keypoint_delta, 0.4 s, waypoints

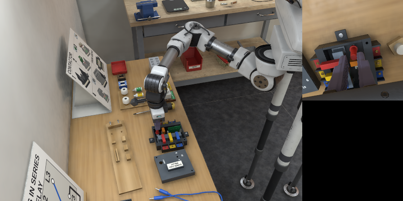R -23 851 795, 0 100 0, -18 0 98, 17. Base. Camera 926, -4 67 74, 100 6 0

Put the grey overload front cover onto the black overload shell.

R555495347510501476491501527 B500500500
